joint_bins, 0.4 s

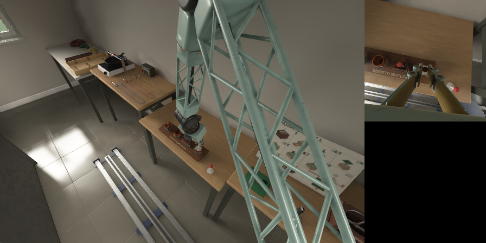R joints -33 47 125 -103 20 -19, 660 275 120, 35 -18 -92, -44 -90 0, 18. Torso joints 159. Base. Head 14 45. Camera 59 230 889, 69 18 -70, 25 -97 0

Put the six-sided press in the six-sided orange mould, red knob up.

128 131 128 121 129 135 17 128 128 128 128 128 128
